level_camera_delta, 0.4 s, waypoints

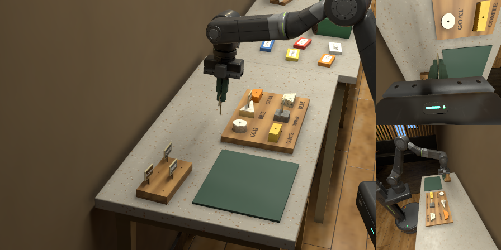R 124 817 1694, -2 100 -4, 95 0 -32, 3. Base. Camera 991, 1 48 88, 100 -3 0

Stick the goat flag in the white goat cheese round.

R562524567500498500497 B500500500
